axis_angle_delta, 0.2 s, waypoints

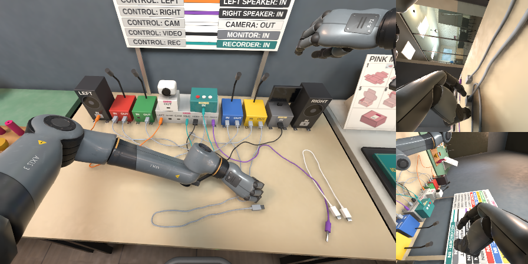R 554 -268 393, 73 -2 -69, 27 93 26, 11, tips 16 27 123, 25 65 125, 6 44 74, -13 41 67. L 365 -185 24, 23 -70 -68, 82 52 -25, 15, tips 17 -25 124, 25 -68 125, 6 -44 75, -13 -40 67. Base. Head 0 50. Camera 128 0 599, 64 0 -77, 0 -100 0

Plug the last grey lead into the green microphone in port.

right position: 0.0 0.0 0.0; gripper: 1.1; thumb: 0.0 0.0 0.0; index: 0.0 0.0 0.0; middle: 0.0 0.0 0.0; ring: 0.0 0.0 -0.1
left position: 0.0 0.0 0.1; gripper: 1.4; thumb: 0.0 -0.1 0.0; index: 0.0 0.0 0.0; middle: 0.0 0.0 0.0; ring: 0.0 0.0 0.0
base: 0.0 0.0 0.0
